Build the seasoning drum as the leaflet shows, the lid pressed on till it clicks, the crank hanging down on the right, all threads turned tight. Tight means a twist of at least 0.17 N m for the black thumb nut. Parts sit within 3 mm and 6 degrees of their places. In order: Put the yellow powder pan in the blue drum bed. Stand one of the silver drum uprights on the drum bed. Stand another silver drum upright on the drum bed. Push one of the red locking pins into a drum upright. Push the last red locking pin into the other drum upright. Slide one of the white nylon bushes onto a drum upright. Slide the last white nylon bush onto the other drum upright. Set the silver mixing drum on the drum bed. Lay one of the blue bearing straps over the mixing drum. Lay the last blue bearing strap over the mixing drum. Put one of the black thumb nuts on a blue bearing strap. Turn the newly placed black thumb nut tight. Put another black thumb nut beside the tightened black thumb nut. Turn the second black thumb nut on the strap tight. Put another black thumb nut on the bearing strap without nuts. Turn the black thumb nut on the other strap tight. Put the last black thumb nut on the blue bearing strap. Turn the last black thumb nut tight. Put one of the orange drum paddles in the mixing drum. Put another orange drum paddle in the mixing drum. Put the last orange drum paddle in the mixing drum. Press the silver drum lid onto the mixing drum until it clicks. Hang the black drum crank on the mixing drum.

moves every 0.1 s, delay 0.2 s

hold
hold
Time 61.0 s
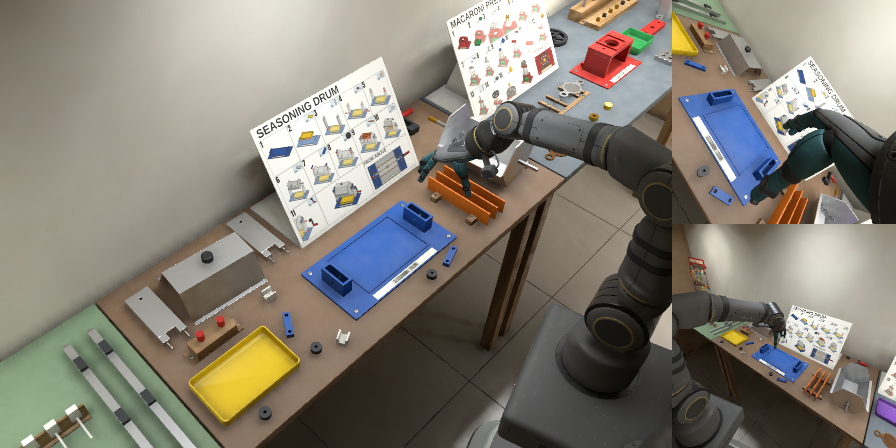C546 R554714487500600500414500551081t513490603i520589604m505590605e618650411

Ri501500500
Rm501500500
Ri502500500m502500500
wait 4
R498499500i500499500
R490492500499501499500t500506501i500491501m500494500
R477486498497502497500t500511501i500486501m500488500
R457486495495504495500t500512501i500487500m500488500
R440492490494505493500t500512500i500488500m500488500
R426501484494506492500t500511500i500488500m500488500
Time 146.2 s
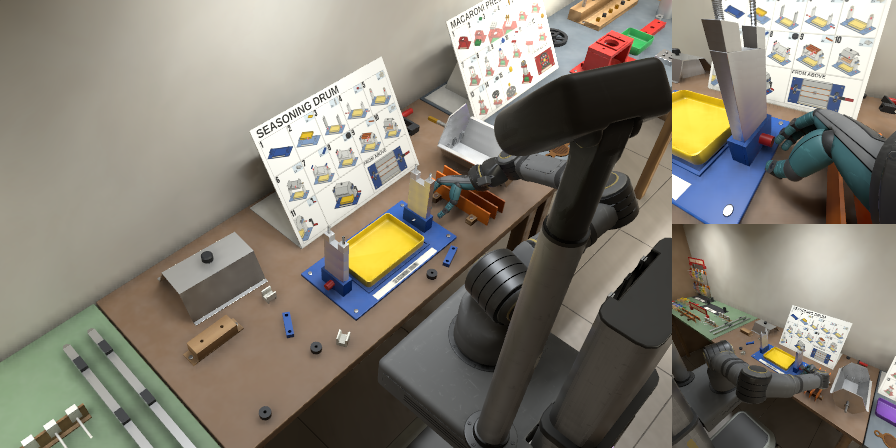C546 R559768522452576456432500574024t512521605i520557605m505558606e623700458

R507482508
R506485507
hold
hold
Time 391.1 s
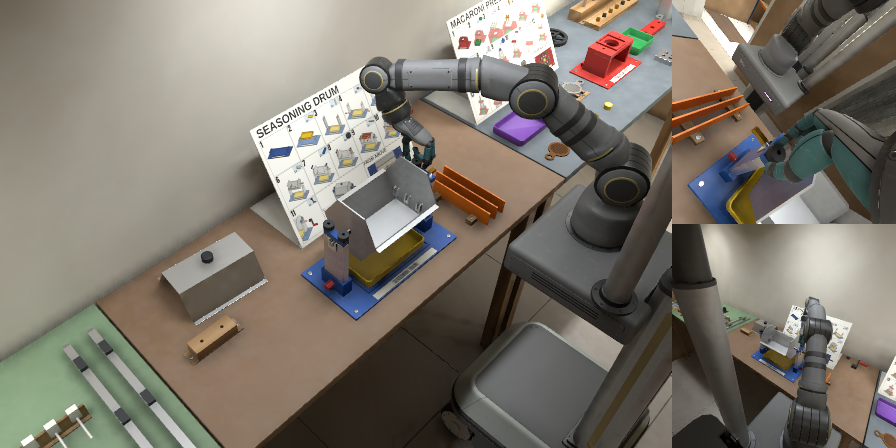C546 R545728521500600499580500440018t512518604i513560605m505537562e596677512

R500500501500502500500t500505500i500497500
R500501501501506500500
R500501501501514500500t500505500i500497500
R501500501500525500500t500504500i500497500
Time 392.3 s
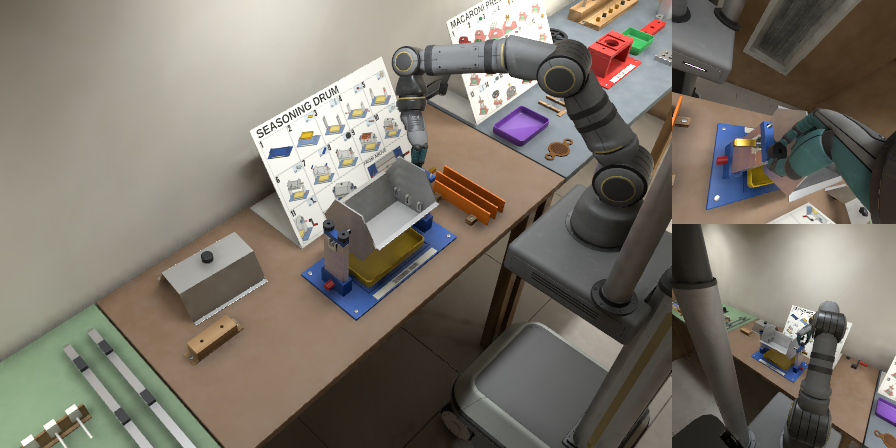C546 R544729521500600501495501400009t511524604i513554605m505537560e611664512

R502499501499581501500m500500497
R502499501500580501500
R502498501500570501500
R501498501500559501500m500500498
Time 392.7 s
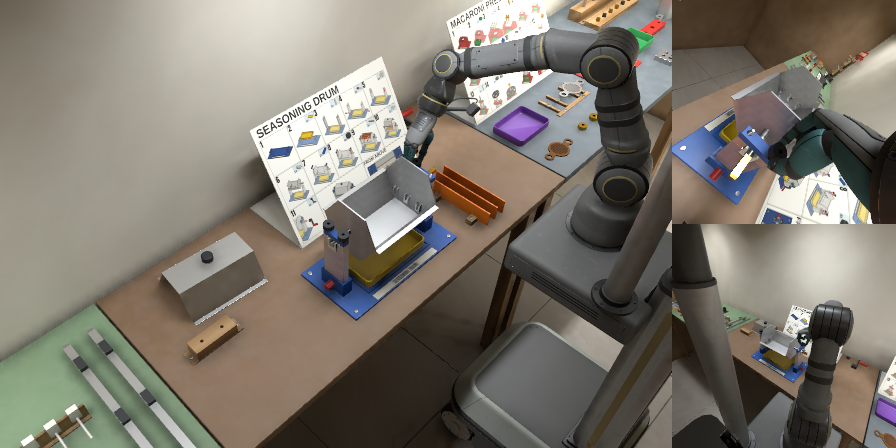C546 R544729521501600501421501439008t511525604i513554605m506537557e626653503

R501499500500550502500
R500499500501546502500
R499499499501544502500t503513496m500501498
R499498499501543501500
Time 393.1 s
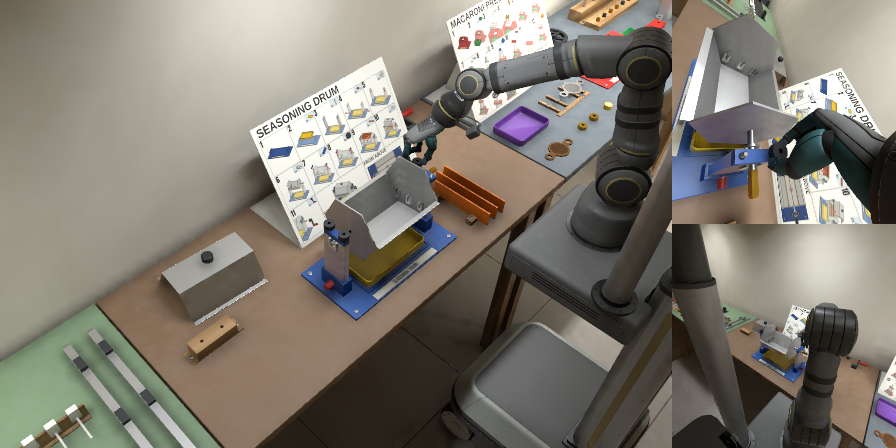C546 R545729521502600500400502503008t511525604i513555605m506537555e637650497

R498499500501543501500
R499499501501550501500
R499499501501561501500
R499498502502571501500
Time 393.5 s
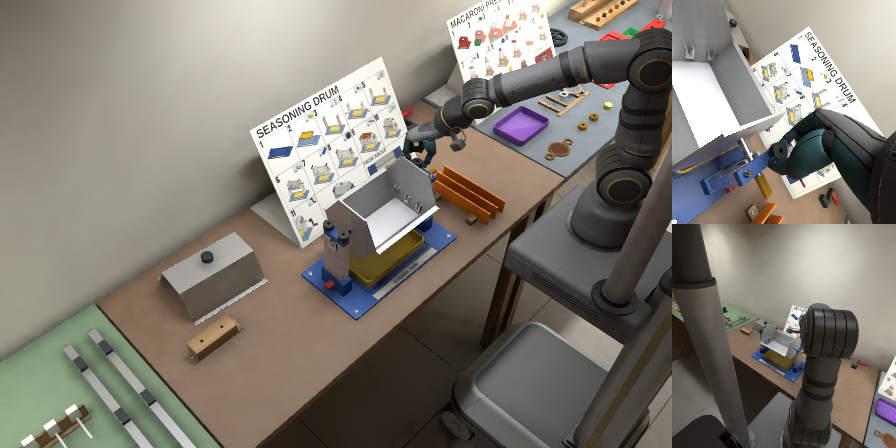C546 R545729520501600499412502547008t512526604i512555605m506538553e639650495

R499498502502578501500
R499498501503580501500
R499498501502581500500
R500499501502581499500
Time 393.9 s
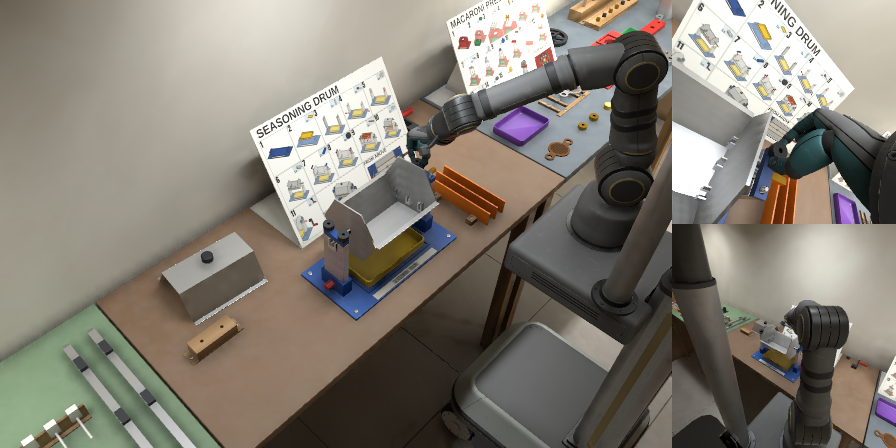C546 R545729521501600498461502592008t512526604i513555605m506538553e630652496

R500499501501581499500
R501499500501581499500
R501499500501580499500
R501499500500573499500
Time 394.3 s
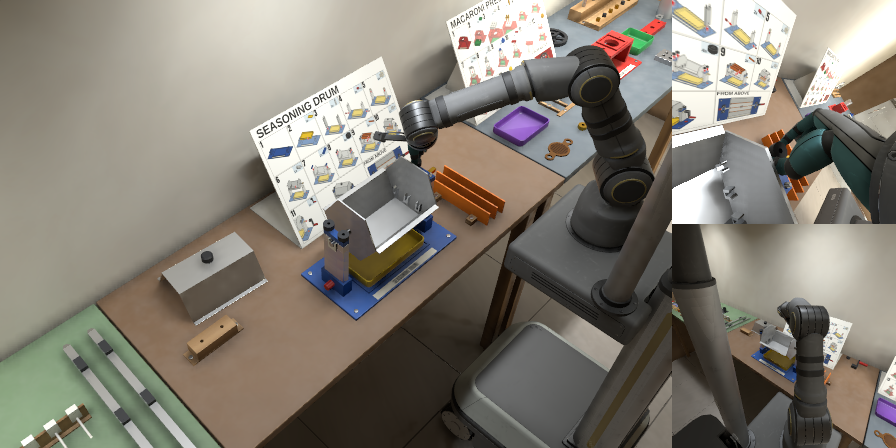C546 R544729521499600499544501590009t512525604i513555605m506538553e611660496

R501498500500562499500
R501498501500544499500
hold
hold
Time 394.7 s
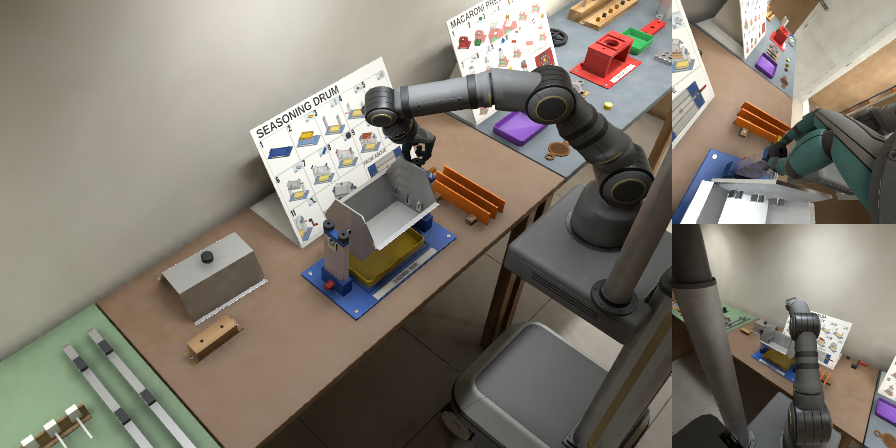C546 R544729521499600500595501532008t512525604i513555605m506538553e598671500

Rt503508498i502491498
Rt502505499i501495499
Rm500500501
hold
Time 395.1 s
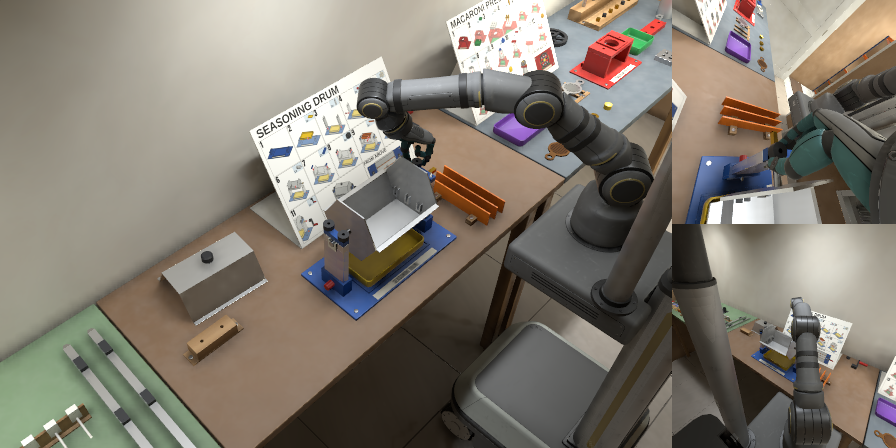C546 R544729521500600501599500510009t512525604i513555605m506538553e596674501

Rm500500502
hold
R501498501500501500500
hold
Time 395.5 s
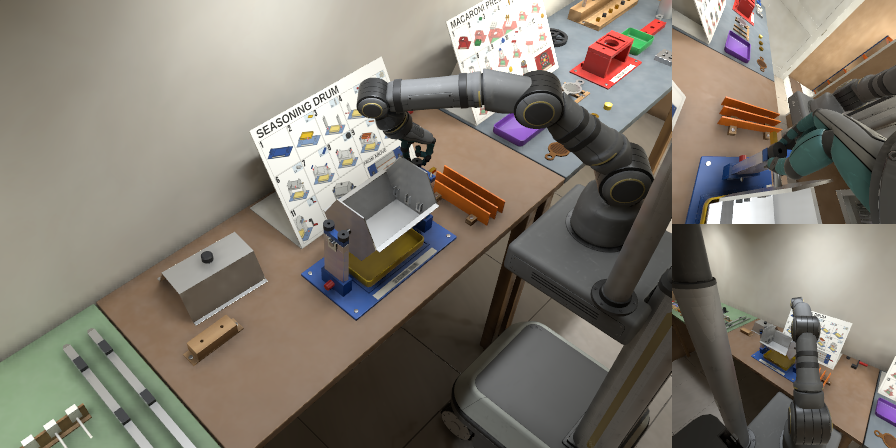C546 R545729521500600501599500510010t512524604i513555605m506538554e595674501

hold
hold
hold
R501498501499498500500t501503499i500497499
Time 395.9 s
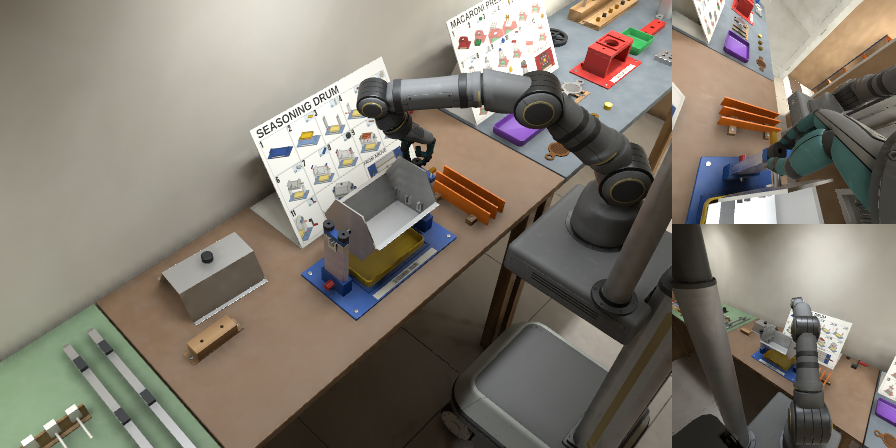C546 R545729521500600501600500509010t512524604i513555605m506538555e595674502

R501498501499494500500t500501500i500501500
R501498501499486500500t500499500
R501499500499475500500t500498500i500502500
R501499500500457500500t500498500i500502500
